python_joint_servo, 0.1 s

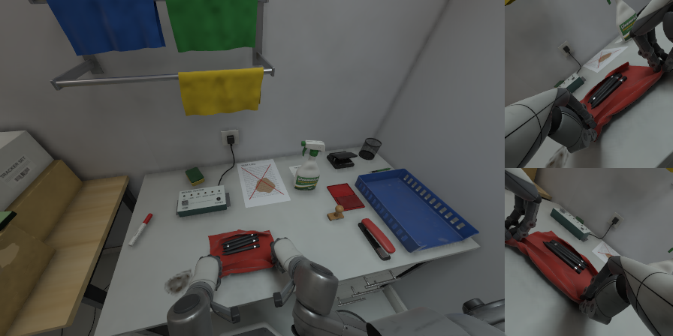R joints -10 35 -57 137 -26 -75 55, 355 -144 759, 13 2 -99, 98 14 14, 0, tips 16 37 134, 23 50 134, 7 52 135, -11 51 131. L joints 17 33 -86 133 -27 -95 81, 347 56 760, 13 -1 -99, -98 14 -13, 0, tips 18 -44 132, 25 -59 135, 7 -59 135, -11 -54 132. Torso joints 708. Base. Head -11 43. Camera 135 -17 1412, 72 -15 -68, -20 -98 0
right.servo_j([-0.170, 0.611, -0.990, 2.397, -0.450, -1.311, 0.962])
right.gripper.move(0.000)
right.move_thumb(0.016, 0.037, 0.134)
right.move_index(0.023, 0.050, 0.134)
right.move_middle(0.007, 0.052, 0.135)
right.move_ring(-0.011, 0.051, 0.131)
left.servo_j([0.290, 0.575, -1.506, 2.328, -0.468, -1.666, 1.409])
left.gripper.move(0.000)
left.move_thumb(0.018, -0.044, 0.132)
left.move_index(0.025, -0.059, 0.135)
left.move_middle(0.007, -0.059, 0.135)
left.move_ring(-0.011, -0.054, 0.132)
torso.move(0.708)
base.move(0.000, 0.000, 0.000)
head.move(-0.200, 0.749)

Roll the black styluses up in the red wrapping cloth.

right.servo_j([-0.142, 0.606, -0.974, 2.385, -0.420, -1.316, 0.957])
right.move_thumb(0.019, 0.066, 0.122)
right.move_index(0.020, 0.036, 0.127)
right.move_middle(0.006, 0.043, 0.130)
left.servo_j([0.315, 0.582, -1.489, 2.318, -0.434, -1.651, 1.415])
left.move_thumb(0.020, -0.068, 0.121)
left.move_index(0.021, -0.043, 0.128)
left.move_middle(0.006, -0.052, 0.131)
left.move_ring(-0.011, -0.055, 0.132)
base.move(-0.011, 0.000, 0.000)
